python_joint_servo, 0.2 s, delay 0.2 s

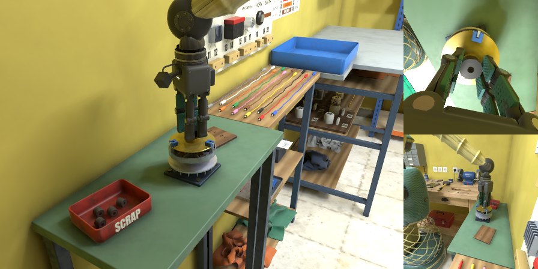R joints 154 3 6 99 -7 -54 141, 746 -195 966, 1 0 -100, 73 -68 1, 31. Torso joints 447. Camera 473 424 1294, 33 -83 -46, -93 -37 -1
arm.servo_j([2.681, 0.057, 0.107, 1.732, -0.122, -0.951, 2.463])
arm.gripper.move(0.031)
torso.move(0.447)

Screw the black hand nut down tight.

arm.servo_j([2.676, 0.115, 0.160, 1.735, -0.211, -0.957, 2.274])
arm.gripper.move(0.045)
